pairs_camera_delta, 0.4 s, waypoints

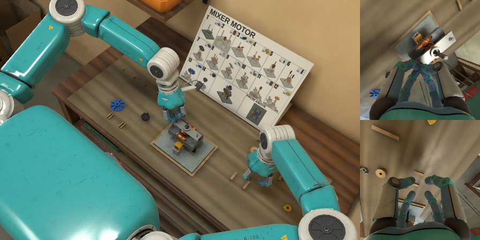R 229 164 998, -5 54 84, -89 36 -29, 32, tips 0 -22 124, 22 0 123, 0 23 123, -23 0 123. L -13 -8 1055, 15 67 73, 82 32 -47, 0, tips 0 4 119, 9 0 121, 0 -7 120, -9 0 122. Base. Camera 1034, 6 -54 -84

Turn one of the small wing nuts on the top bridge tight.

R: position x=+1 y=+0 z=+0 rotation rx=+0.1 ry=+0.4 rz=+0.3 grip=+1 thumb thumb_x=+0 thumb_y=+0 thumb_z=+0 index index_x=+0 index_y=+0 index_z=+0 middle middle_x=+0 middle_y=+0 middle_z=+0 ring ring_x=+0 ring_y=+0 ring_z=+0 | L: position x=+1 y=+2 z=+2 rotation rx=+7.2 ry=+32.9 rz=+35.3 thumb thumb_x=+0 thumb_y=-14 thumb_z=-11 index index_x=-30 index_y=+0 index_z=-25 middle middle_x=+0 middle_y=+28 middle_z=-23 ring ring_x=+30 ring_y=+0 ring_z=-26 | base forward=+0 left=+0 turn_left=+0.0
